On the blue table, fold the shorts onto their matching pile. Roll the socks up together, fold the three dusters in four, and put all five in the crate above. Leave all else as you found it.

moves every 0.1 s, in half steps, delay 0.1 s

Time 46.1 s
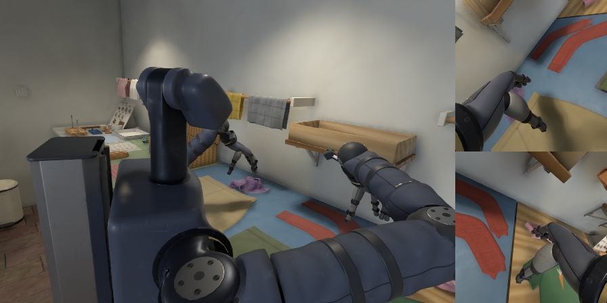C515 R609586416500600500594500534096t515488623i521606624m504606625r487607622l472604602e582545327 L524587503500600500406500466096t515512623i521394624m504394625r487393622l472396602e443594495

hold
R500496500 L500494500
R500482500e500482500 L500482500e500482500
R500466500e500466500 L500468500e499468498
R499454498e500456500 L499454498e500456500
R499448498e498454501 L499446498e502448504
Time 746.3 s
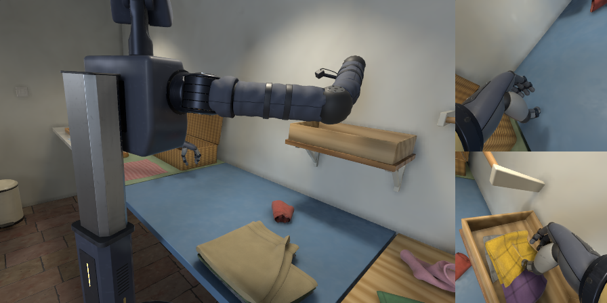C515 R611527500501600505528495596026t515518624i515575625m507543574r490541566l479539559e569507408 L459607581514599504405514471037t515479624i521427625m504427625r487427621l472425609e371509564

R512532488498530501500
R510538492497526499500
R508538494496520500500
R505536496496512502500
R502532499498508501500
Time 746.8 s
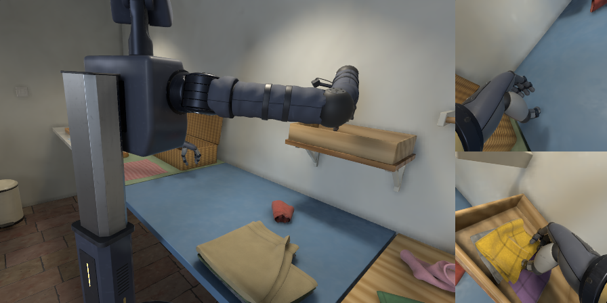C515 R614537498501600502551498586026t515518624i515575625m507543574r490541566l479539559e569508405 L459607581514599504405514471037t515479624i521427625m504427625r487427621l472425609e371509564

R499526498498506501500
R499518498498504501500
R500510500
R500506500500502500500
hold
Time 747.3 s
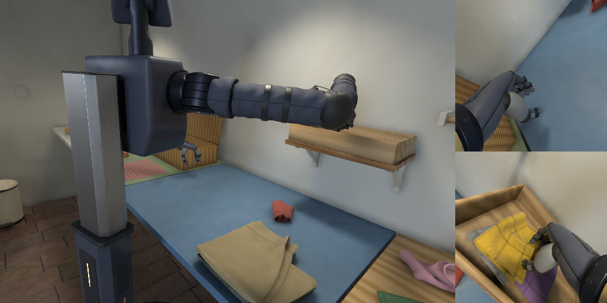C515 R614542497501600501554499584026t515518624i515575625m507543574r490541566l479539559e568509405 L459607581514599504405514471037t515479624i521427625m504427625r487427621l472425609e371509564

hold
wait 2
R500502500
R500504500
R500504500
R500504500
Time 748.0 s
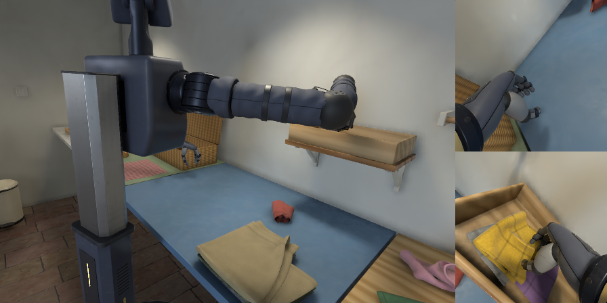C515 R614543497501600501555499584026t515518624i515575625m507543574r490541566l479539559e568509405 L459607581514599504405514471037t515479624i521427625m504427625r487427621l472425609e371509564

hold
R500502500
R500502500
R500504500
hold
hold
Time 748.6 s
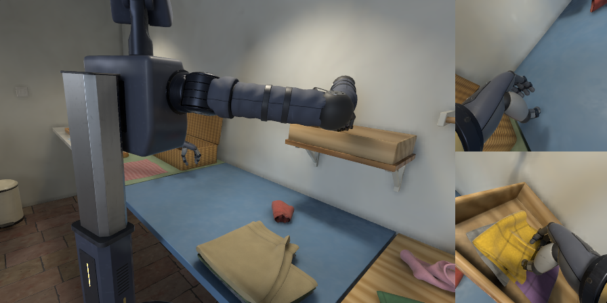C515 R614543497501600501555499584026t515518624i515575625m507543574r490541566l479539559e568509405 L459607581514599504405514471037t515479624i521427625m504427625r487427621l472425609e371509564

R500504500i501500500
hold
Rt501500500
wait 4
Rt500498500i500501500
Rt500489500i500511500
R502502504t501485500i500514500
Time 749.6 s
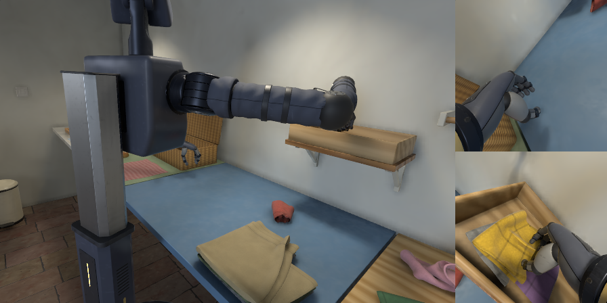C515 R614544497501600501555499584029t515516624i515577625m507543574r490541566l479539559e568509405 L458607581514599504405514471037t515479624i521427625m504427625r487427621l472425609e371509564

R503502507t501486500i500514500
R505502507t501490499i500510500
R505502507t500499500i500506500
R505502507t499504500i500501500
R504502505t499513500i500488500m500501499r500500499l500500499
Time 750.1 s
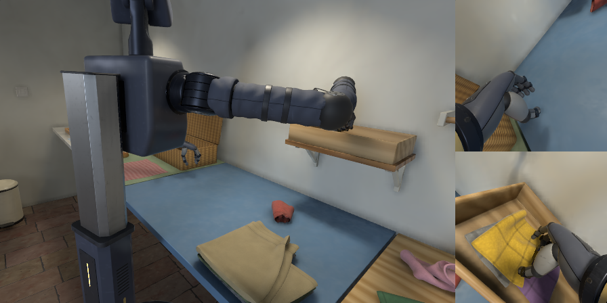C515 R615544499501600501555499584050t516503624i515591625m507543574r490541566l479539559e569510406 L459607581514599504405514471037t515479624i521427625m504427625r487427621l472425609e371509564

R503504503t500522499i501477499m500500497r500500497l500500497
R501504502t502529497i502470497
Rt502521497i502478497m500500497r500500497
Rt501512498i501488498m500500497r500500497l501501498
Rt500504500m500500497l501501498
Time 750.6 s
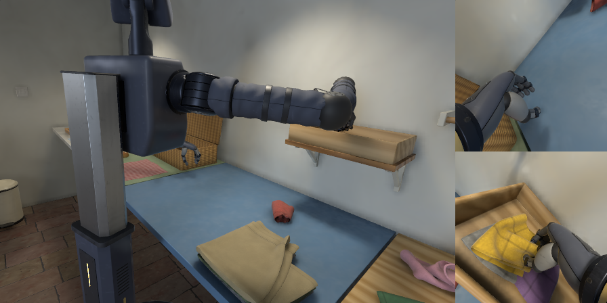C515 R615544499501600501555499584008t516531622i517564623m507543570r491541562l479539556e569510407 L458607581514599504405514471037t515479624i521427625m504427625r487427621l472425609e371509564

Rt499500501i499499501m500500497r500500497l501501498
Rt499499501i499500501m500500497r499500497l500500498
Rt499498501i499501501r499501498l500501498
Rt500499500m500501499l499500500
Rm500501502r500501501l500500501
Rm500500503r500500503l500499503
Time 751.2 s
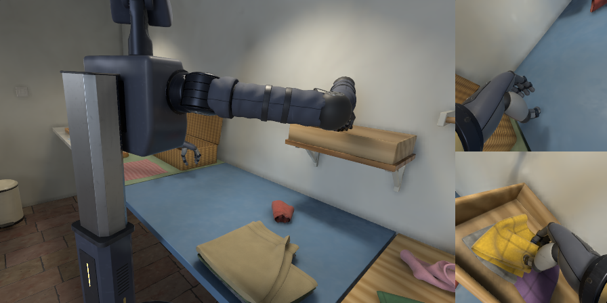C515 R615544499501600501555499584010t515529623i516565625m507544566r490541559l478541553e569510407 L458607581514599504405514471037t515479624i521427625m504427625r487427621l472425609e371509564

Rm500500504
Rt500499501
Rt500497501i500504501m499500502r500500502l501500502
Rt500492501i500508501m499500502r500499503
Rt500489501i499511501m500500502r500499503l500500502
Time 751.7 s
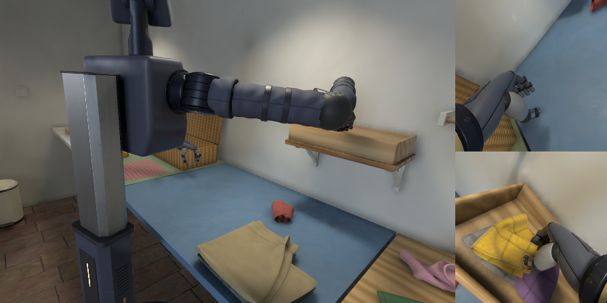C515 R615544499501600501555499584014t515527624i516567625m506544571r490541563l479540557e569510407 L458607581514599504405514471037t515479624i521427625m504427625r487427621l472425609e371509564

Rt500489500i499511500m500500502r500500502l500500502
Rt500491500i499509500m500500502r500500502
Rt500494500i499507500m500500502
Rt500496500i499506500l500499501
hold
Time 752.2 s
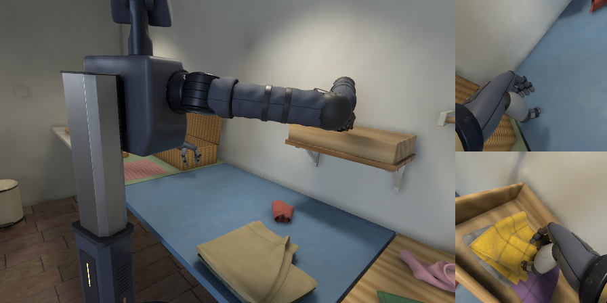C515 R615544499501600501555499584031t515515624i515578625m506544574r490540566l478539559e569510407 L458607581514599504405514471037t515479624i521427625m504427625r487427621l472425609e371509564

R499502498i500503500
Rt500501500i500501500
Rt501507500i501494500m500500499r500500499l501500499
Rt501513499i501487499m500500497r500500497l501500497
Rt501518497i502483497
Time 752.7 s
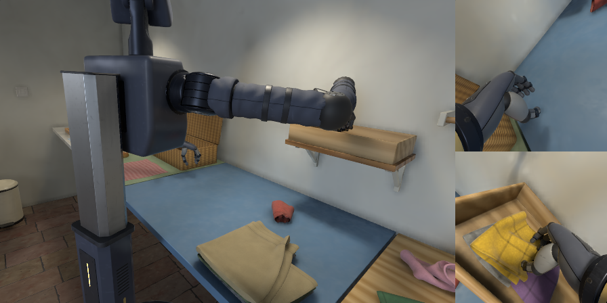C515 R615544499501600501555499584025t515519624i515575625m506544573r490540565l479539559e569510407 L458607581514599504405514471037t515479624i521427625m504427625r487427621l472425609e371509564

Rt501513498i502487498m500500497r500500497
Rt500506499i500494499m500500497r500500497l501501497
Rt500500501i500500501m500500497
Rt499498501i499501501m500500497r500500497
Rt500498501m500500497r500501498l500501498
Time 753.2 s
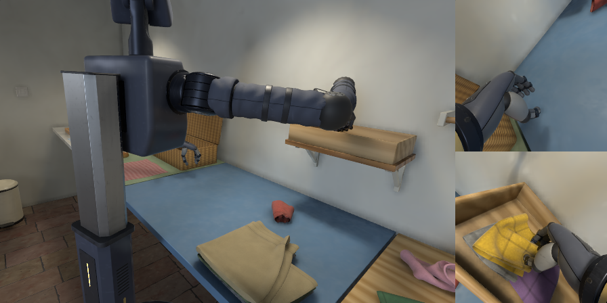C515 R615544499501600501555499584010t515529623i516566624m506544568r490540561l479540555e569510407 L458607581514599504405514471037t515479624i521427625m504427625r487427621l472425609e371509564

Rm500500499l500501500
Rm500500501r500501501l500500501
Ri500501500m500500502
Rt500495501i500504501m500500502r500500502l500500502
Rt500488501i500511501m500501503r500500502l500500502
Rt499484501i499515501m500501504
Rt500485500i499514500m500500505r500500502l500500502
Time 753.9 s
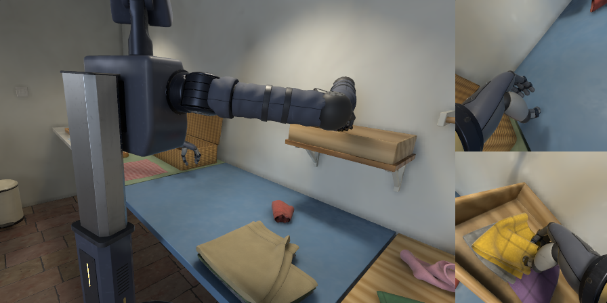C515 R615544499501600501555499584020t515522624i516571625m507544570r490541562l479540556e569510407 L458607581514599504405514471037t515479624i521427625m504427625r487427621l472425609e371509564

Rt500488500i499512500r500500502
Rt501492499l500500502
Ri500506500r500500502
Ri500503500
R500500500t500502500i500501500l500499501
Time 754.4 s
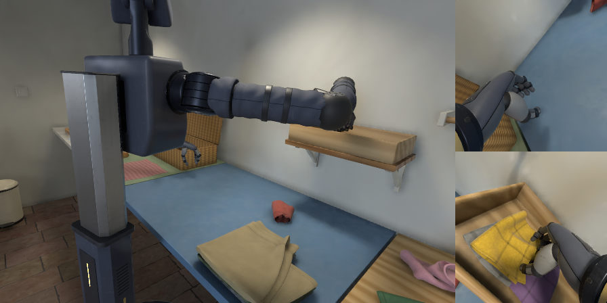C515 R615544499501600501555499584041t515508624i515585625m507544574r490541565l478540559e569510407 L459607581514599504405514471037t515479624i521427625m504427625r487427621l472425609e371509564

Rt500509500i500494500m500500499l501499500
Rt500515500i501487500m500500497r500500497l501500498
R500498500t501520498i501481498
Rt501514499i501486499m500500497l501500497
R500500500m500500497r499500497l500500498
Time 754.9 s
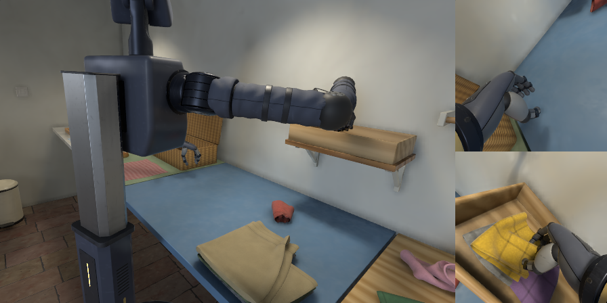C515 R615544499501600501555499584016t515526623i516569624m507544571r491541563l479540557e569510407 L459607581514599504405514471037t515479624i521427625m504427625r487427621l472425609e371509564

Rm500500497l500500498
Ri500499500m500500497r500500497l500500498
Rt500500501m500500497r500501498l500501498
Ri499500500m500500499r500501499
Rt500499501m500500501r500501501l500500501
Rm500500503r500500502
Rm500500503r500499503l500499503
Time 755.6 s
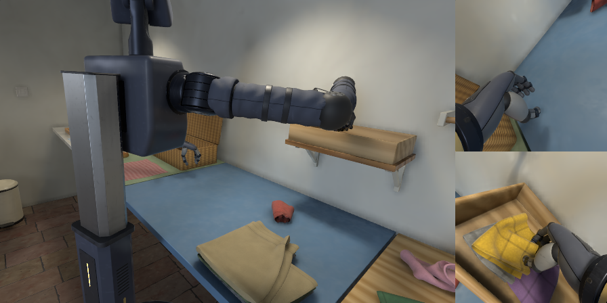C515 R615544499501600501555499584014t515527624i515569625m507544567r490541560l478540554e569510407 L459607581514599504405514471037t515479624i521427625m504427625r487427621l472425609e371509564

Ri500500501m500500503
Rm500500503r500500502
Rr500500502l501500501
R500498500t500501500i500499500l501500501
R502496499m500500501
R502496499r500500501l500500501
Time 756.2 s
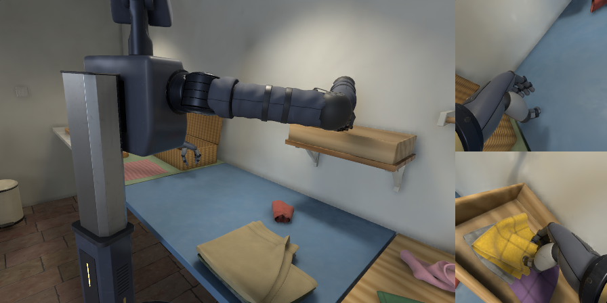C515 R615543499501600501555499584015t515527624i515569626m507544572r490541564l479540558e569510407 L459607581514599504405514471037t515479624i521427625m504427625r487427621l472425609e371509564

R500494500m500500501
R500492500
R500490500
R498488501
R498484501t500495500i500502500m499500502r500500501l500500501
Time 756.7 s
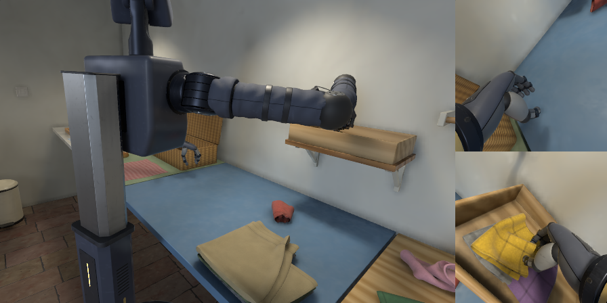C515 R615541499501600501555499584014t515527624i515569626m507543572r490541565l479539558e569509407 L459607581514599504405514471037t515479624i521427625m504427625r487427621l472425609e371509564

R500478500t500487500i500511500
R500474500t500485500i500513500
R500474500
R499476498
R500476500
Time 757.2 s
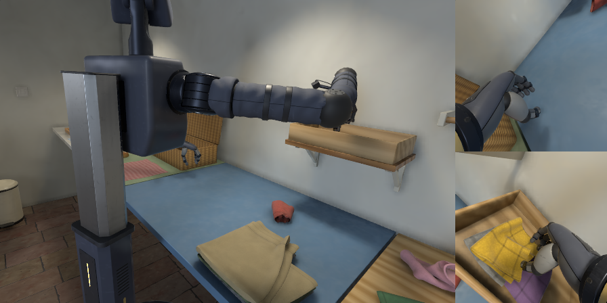C515 R615535499501600501555499584035t515513624i515581626m506543574r490541566l478539559e569508409 L459607581514599504405514471037t515479624i521427625m504427625r487427621l472425609e371509564

R500482500
R500490500
hold
R500498500
hold
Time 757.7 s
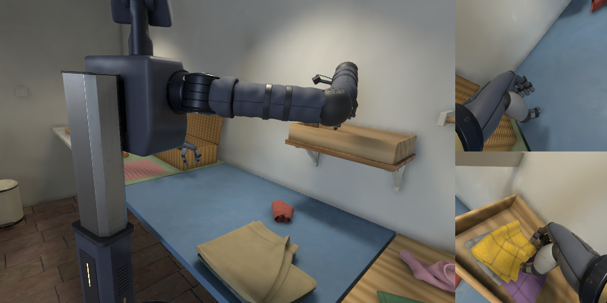C515 R615532499501600501555499584036t515512624i515582626m506543574r490541566l478539559e569508410 L459607581514599504405514471037t515479624i521427625m504427625r487427621l472425609e371509564

hold
R499506498
R499512498
R501518497
R501524497
R502526499
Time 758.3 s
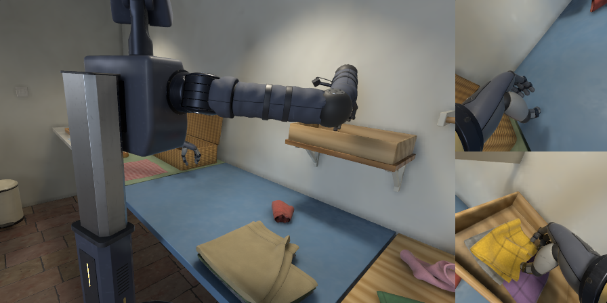C515 R615536499501600501555499584036t515512624i515582626m506543574r490541566l478539559e569509408 L459607581514599504405514471037t515479624i521427625m504427625r487427621l472425609e371509564

R502526499500502500500
R499526498
R499522498
R500516500
R500512500
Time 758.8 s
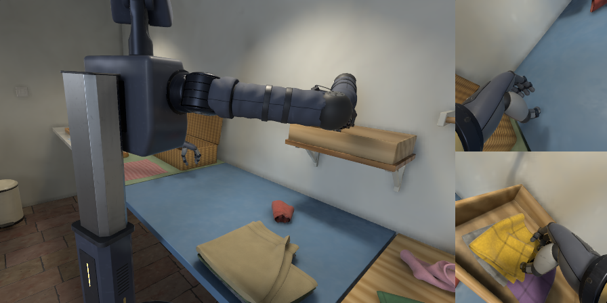C515 R616542499501600501556499583036t515512624i515582626m506543574r490541566l478539559e569510407 L459607581514599504405514471037t515479624i521427625m504427625r487427621l472425609e371509564

R500506500
R500502500
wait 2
Rt500496500i500503500
Rt500492500i500507500
Ri500507500
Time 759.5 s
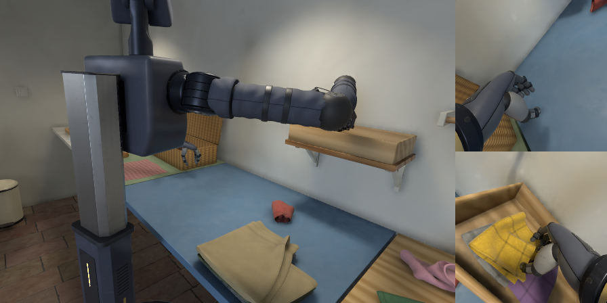C515 R616543499501600501556499583040t515509624i515585626m506543574r490541566l478539559e569510407 L459607581514599504405514471037t515479624i521427625m504427625r487427621l472425609e371509564

hold
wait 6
Rt500492500i500508500
R500500500t500488500i500512500
hold
hold
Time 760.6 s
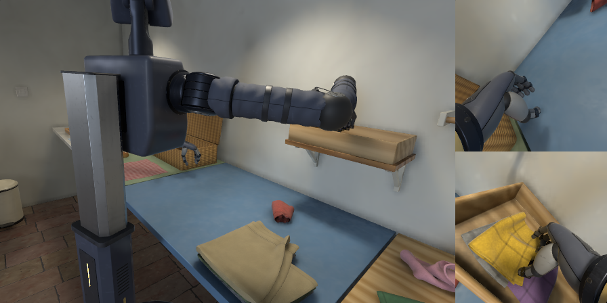C515 R616543499501600501556499583061t515495624i515599625m506543574r490541566l478539559e569510407 L459607581514599504405514471037t515479624i521427625m504427625r487427621l472425609e371509564

hold
R500500500
hold
hold
R500500500
hold
hold
R500500500
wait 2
R500490500
R500478500
R499466498502500499500
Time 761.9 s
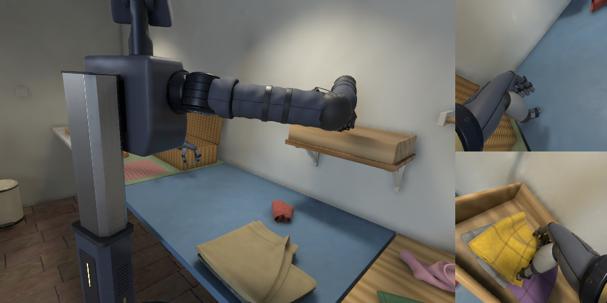C515 R616542499501600501556499583065t515492624i515601625m506543574r490541566l478539559e569510408 L459607581514599504405514471037t515479624i521427625m504427625r487427621l472425609e371509564

R497458497504500498500
R492454497504496498500
R491454495506494498500
R491456495507494495500
R490460496505494496500
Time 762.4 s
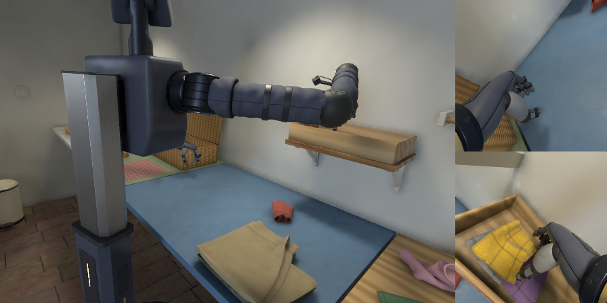C515 R615530498503600505553495585065t515492624i515601625m506543574r490541566l478539559e569508406 L459607581514599504405514471037t515479624i521427625m504427625r487427621l472425609e371509564

R490468498504494498500
R495478498504496498500
R497488499502498499500
hold
hold
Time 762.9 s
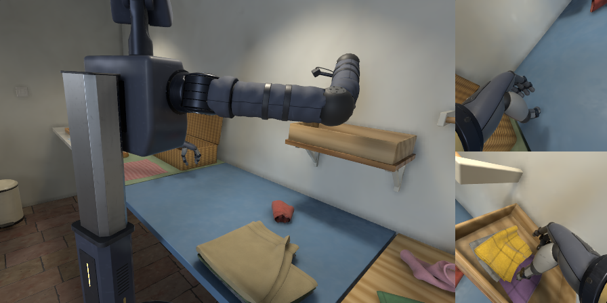C515 R613524497504600508550491586065t515492624i515601625m506543574r490541566l478539559e569507405 L459607581514599504405514471037t515479624i521427625m504427625r487427621l472425609e371509564

hold
Rt500499500i500502500m500500501
Rt500492497i501510496m500504512r499501504l501499501
Rt500483492i504522489m498527535r498507527l501498514
Rt501477486i505525484m498565538r496543548l497520540
Rt500480486i505520486m499579521r497578538l492562540
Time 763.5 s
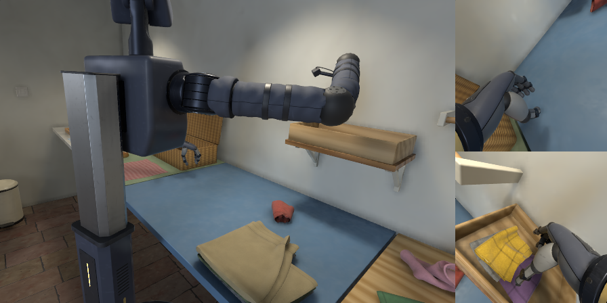C515 R613524498504600508550491586096t515476617i518619618m504567609r489547594l479538576e569507405 L459607581514599504405514471037t515479624i521427625m504427625r487427621l472425609e371509564

R500500500t497487489i503511490m500558501r499581512l490582513
Ri501505494m501527493r499547494l490566487
Rm500511495r501515494l499528483
Rt502499499i500501499r500508495l501509491
R497498499500498500500t502506506i500490509m500494507r500495506l504496504
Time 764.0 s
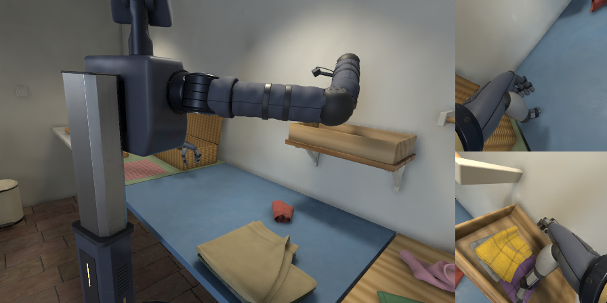C515 R613524498504600508550491586096t513464606i521630607m504629609r488626607l469621588e569507405 L459607581514599504405514471037t515479624i521427625m504427625r487427621l472425609e371509564

R494496496500496500500t502512510i500488510m500488510r500491508l502492508
R491492493500492500500i500487510m500487510r500489509
R485490491501490497500t500510506m500494504
R480486489501488497500t500503503i500498501m500499500r500498502
R477486486502484499500t500503501i500495502m500498500
